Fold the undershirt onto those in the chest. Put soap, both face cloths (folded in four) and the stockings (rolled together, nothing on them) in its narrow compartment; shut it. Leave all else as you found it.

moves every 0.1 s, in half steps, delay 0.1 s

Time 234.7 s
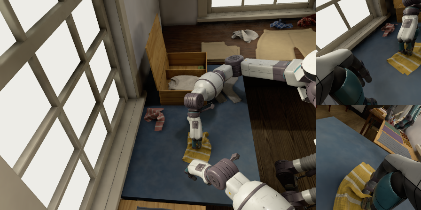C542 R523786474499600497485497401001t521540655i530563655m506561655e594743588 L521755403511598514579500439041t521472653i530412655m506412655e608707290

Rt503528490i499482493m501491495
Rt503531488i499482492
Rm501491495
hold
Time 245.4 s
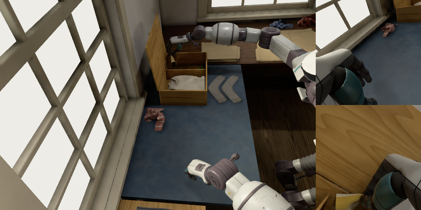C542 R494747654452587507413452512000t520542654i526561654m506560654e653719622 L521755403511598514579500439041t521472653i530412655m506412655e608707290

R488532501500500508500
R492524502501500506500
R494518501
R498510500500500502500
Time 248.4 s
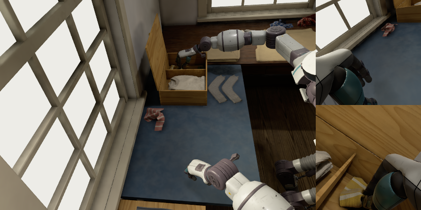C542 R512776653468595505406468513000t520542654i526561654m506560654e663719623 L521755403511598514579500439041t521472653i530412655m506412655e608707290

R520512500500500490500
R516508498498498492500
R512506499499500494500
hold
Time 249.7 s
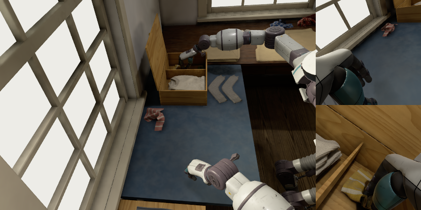C542 R518781652488599501402488513000t520542654i526561654m506560654e660720623 L521755403511598514579500439041t521472653i530412655m506412655e608707290

hold
hold
R500500500
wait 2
R502500500t504527490i503484493m501494496
R504500499500500498500t503513495i503499499m500506499
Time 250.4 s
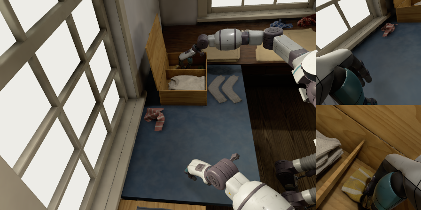C542 R518781652491600502401491513000t520542654i526561654m506560654e659720622 L521755403511598514579500439041t521472653i530412655m506412655e608707290

R506500501499500496500t501497498i502514501m500518500
R506500499t500490500i501519501
R506500499499500496500t500487501i501519501m500515501
R506500499t500491501i501512500m500509501
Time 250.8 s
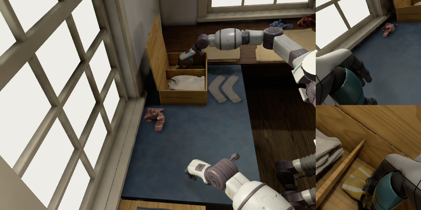C542 R519781652493600501401493513016t521539653i529575655m506576654e659720622 L521755403511598514579500439041t521472653i530412655m506412655e608707290

R506498501499500496500t500497500i500504499
R506500501i500500499m500502500
R506500499500500498500
R506500499500500498500
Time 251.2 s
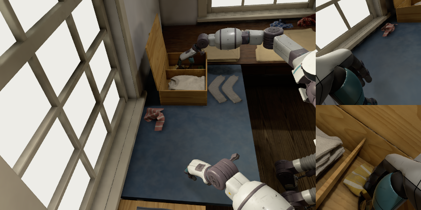C542 R521781652495600501401495513028t522533653i530582655m506583655e659720622 L521755403511598514579500439041t521472653i530412655m506412655e608707290

hold
R500500500500500498500
R500500500
hold
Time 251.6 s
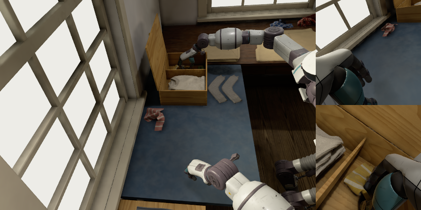C542 R522781651496600500401496513028t521533653i530582654m506582654e659720622 L521755403511598514579500439041t521472653i530412655m506412655e608707290

hold
hold
R508500498500500498500
R518500498499500496500
R530496497499500496500
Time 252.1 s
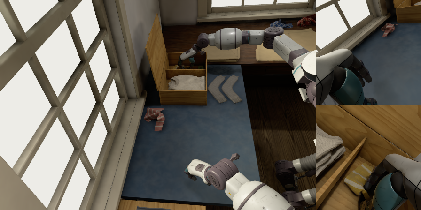C542 R522781651497600500401497513028t521533653i530582654m506582654e659720622 L521755403511598514579500439041t521472653i530412655m506412655e608707290

R536488496499500496500
R530470495
R518454496500500498500
R504444499
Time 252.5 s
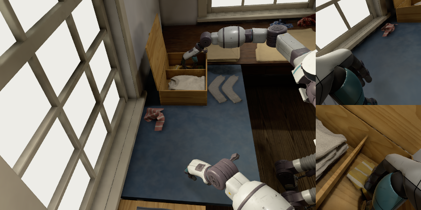C542 R528779650499600500401499513028t521533653i530582654m506582654e665717623 L521755403511598514579500439041t521472653i530412655m506412655e608707290

R498442500
R496442501
R496442501e494484501
R496442499e490488500
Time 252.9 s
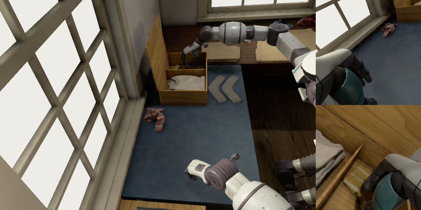C542 R529767650500600500401500513028t521533653i530582654m506582654e665715623 L521755403511598514579500439041t521472653i530412655m506412655e608707290

R493440495500498500500e490490500
R494444491500494500500
R492446490500492500500
R493452489500492500500
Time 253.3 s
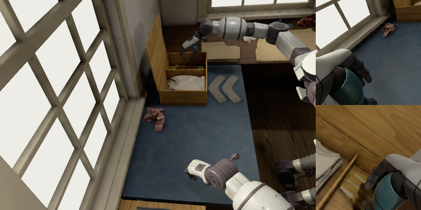C542 R528756650500600500401500512028t521533653i530582654m506582654e664713623 L521755403511598514579500439041t521472653i530412655m506412655e608707290

R493460489500492500500
R498472490500492498500
R498480492500494498500
R497488497
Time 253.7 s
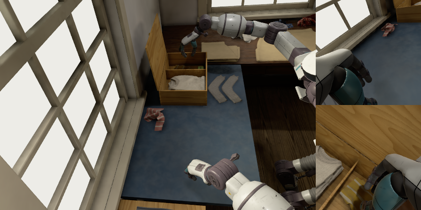C542 R527747647500600500400500505028t521533653i530582654m506582654e661712623 L521755403511598514579500439041t521472653i530412655m506412655e608707290

hold
hold
hold
R497498484t500496500i500504500m500504500
R495494466500498500500t500493500i500508500m500508500
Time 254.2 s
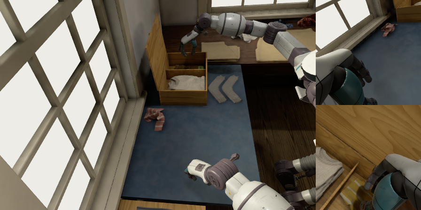C542 R527746647500600500400500505028t521533653i530582654m506582654e661712623 L521755403511598514579500439041t521472653i530412655m506412655e608707290

R490492445502496502500t500490500i500511500m500511500
R487490433504494501500t500489500i500511500m500511500 L500500498
R484490418504494499500t500490500i500510500m500510500
R480490408504494499500t500493500
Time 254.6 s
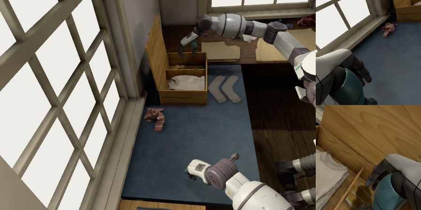C542 R524744636500600502400500502051t521522653i530594655m506595654e660713623 L521755403511598514579500439041t521472653i530412655m506412655e608707290

R477492405504494499500
R477492405504492501500e477500497
R477494405504492501500e477498497
R477496405504492501500
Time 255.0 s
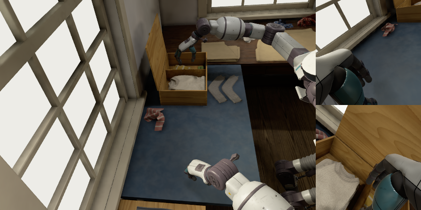C542 R520743619500600505400500498061t521517653i530599655m506599654e657713623 L521755403511598514579500439041t521472653i530412655m506412655e608707290

R477500405504492499500
R473500406506492499500
R471504406506492501500
R471506406506490501500
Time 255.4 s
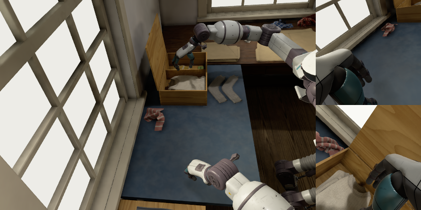C542 R515742598499600510400500492061t521517653i530599655m506599654e647715621 L521755403511598514579500439041t521472653i530412655m506412655e608707290

R471510408506490501500e452506488
R469512408508490500500e443504484
R468516409509490502500e443508482
R466518409509490502500e436512477
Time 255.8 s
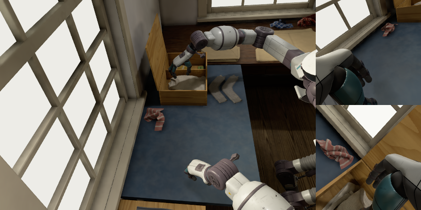C542 R508744580498599515401500486061t521517653i530599655m506599654e636716618 L521755403511598514579500439041t521472653i530412655m506412655e608707290

R464522412509490502500e435512475
R463522414511490502500e435512474
R467522423509492502500e441510474
R474518436507492503500
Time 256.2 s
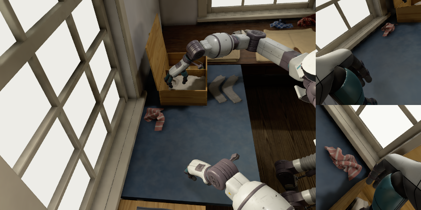C542 R502748565496598521402500480061t521517653i530599655m506599654e627718614 L521755403511598514579500439041t521472653i530412655m506412655e608707290

R481514453507494503500
R486510466
R492506483502498502500
hold
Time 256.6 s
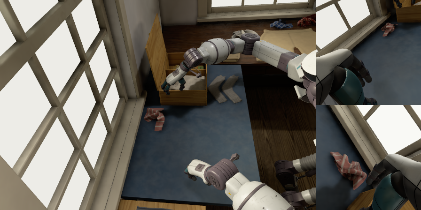C542 R497751554494597525403500476061t521517653i530599655m506599654e618720610 L521755403511598514579500439041t521472653i530412655m506412655e608707290

R500500500
hold
hold
R489504496498504500500t500505500i500497500m500497500
R476512495498510502500t500506500i500495500m500495500
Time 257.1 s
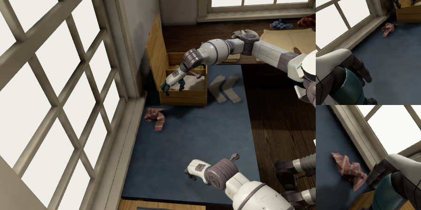C542 R497751554494597525403500475061t521517653i530599655m506599654e618720610 L521755403511598514579500439041t521472653i530412655m506412655e608707290

R461522492497518503500
R453530490497524503500t500504500i500495500m500495500
R444542490495530505500t500502500i500498500m500499500
R439552495495532505500t501509499i500494499m500497499 L500500500
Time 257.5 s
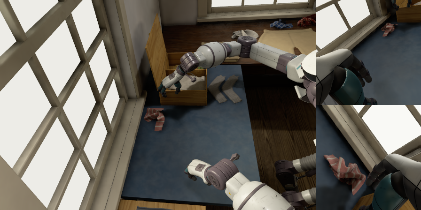C542 R490755552495597523401498486051t521523653i530594655m506594654e612722607 L521755403511598514579500439041t521472653i530412655m506412655e608707290

R439564503495532505500t500501500i500498500m500498500e458528466
R441568509495530505500t500504500i500496500e462528467
R449572511493528506500t499497501i500501501e472530474
R458570513493524506500e479532478
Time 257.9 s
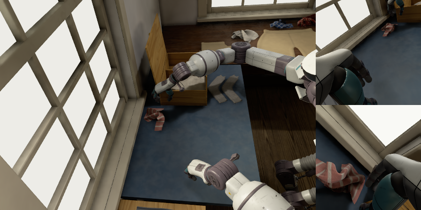C542 R478766552497598520400495508043t522527653i530590654m506591654e603728600 L521755403511598514579500439041t521472653i530412655m506412655e608707290

R472562512495516505500i500502500
R484554510497510503500t500499500
R492542508
R495530505498502502500
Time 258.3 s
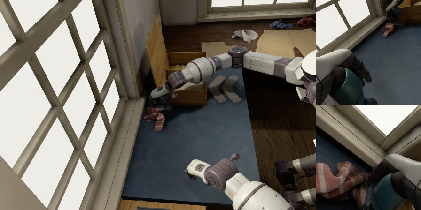C542 R471779554497599516402494521045t521525654i530591655m506591654e600734596 L521755403511598514579500439041t521472653i530412655m506412655e608707290

R498518502
hold
R500500500
hold
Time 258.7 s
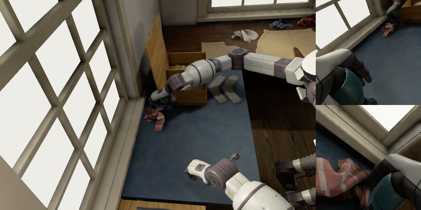C542 R470783555496599515403493522045t521525653i530591655m506591654e600736596 L521755403511598514579500439041t521472653i530412655m506412655e608707290

hold
R498506500498500498500
R498512500497500497500
R498516500497500497500
R500516500497500497500
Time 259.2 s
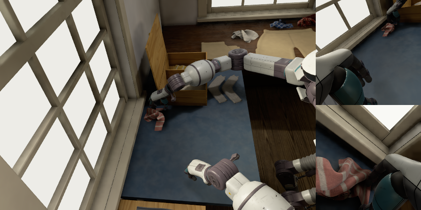C542 R470784555498599514403494522045t521525653i530591655m506591654e600736596 L521755403511598514579500439041t521472653i530412655m506412655e608707290

R500510500
R500508500
hold
Rt501499500
hold
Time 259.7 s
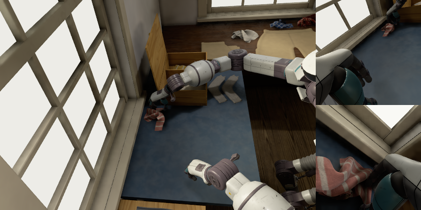C542 R470785555499599513403496522045t521525653i530591655m506591654e599737595 L521755403511598514579500439041t521472653i530412655m506412655e608707290

Rt501503500i500497500m500497500
Rt501505500i500495500m500495500
hold
Rt501505500i500495500m500495500
Rt501505500i500495500m500495500
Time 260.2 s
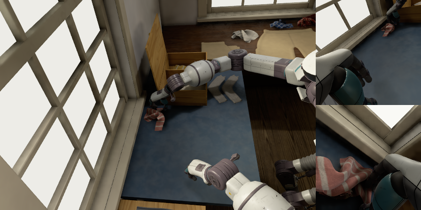C542 R470785555499599513403496522039t521527653i530587655m506587654e599737595 L521755403511598514579500439041t521472653i530412655m506412655e608707290

Rt501505500i500495500m500495500
Rt501506500i500495500m500495500
Rt501506500i500495500m500495500
Rt501507500i500495500m500495500
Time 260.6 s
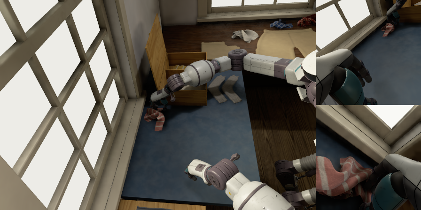C542 R470785555499599513403496522031t521529654i530581655m506581654e599737595 L521755403511598514579500439041t521472653i530412655m506412655e608707290

Rt501507499i500495500m500495500
Rt501508499i500495500m500495500
Rt501507499i500495500m500495500
Ri500495500m500495500
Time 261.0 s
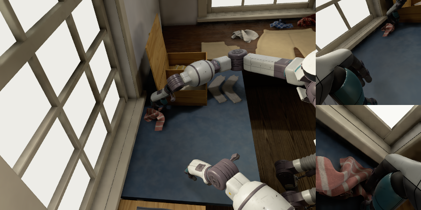C542 R470785555499599513403496522019t521535653i530575655m506574654e599737595 L521755403511598514579500439041t521472653i530412655m506412655e608707290

Rt501505500i500494500m500495500
Rt500504500i500494500m500495500
Rt500504500i500493499m500495500
Rt500504500i500492499m500495500
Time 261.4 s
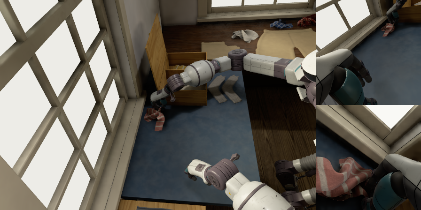C542 R470785555498599513403495522008t521541653i530570655m506568655e600737595 L521755403511598514579500439041t521472653i530412655m506412655e608707290

Rt500504500i500493499m500495500
Rt500504500i500494499m500495500
Rt500505500i500494499m500496500
Rt500505500
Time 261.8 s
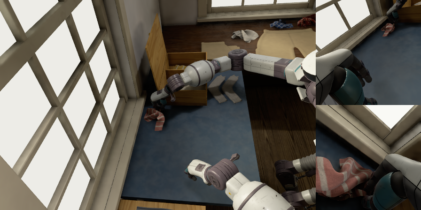C542 R470785555498599513403495522000t521544653i530565655m506563655e600737595 L521755403511598514579500439041t521472653i530412655m506412655e608707290

Rt500506500
Rt501510497i500492497m500495498
Rt502520493i499485494m501492496
Rt503529488i498479491m501490494
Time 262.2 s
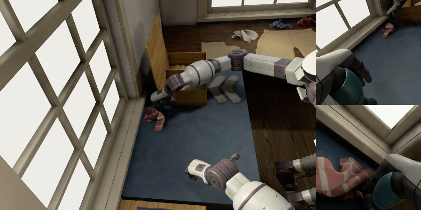C542 R470785555499599513403496522000t521546654i530564655m505561655e600737595 L521755403511598514579500439041t521472653i530412655m506412655e608707290

Rm501491495
Rt503528489
Ri496483492
hold
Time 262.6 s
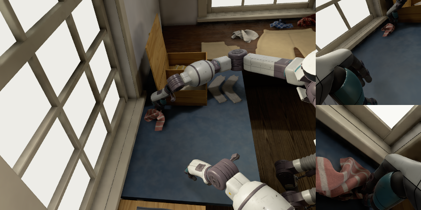C542 R470785555499599513403496522000t521547653i534560654m505560654e600737595 L521755403511598514579500439041t521472653i530412655m506412655e608707290

hold
Ri502481492
hold
hold
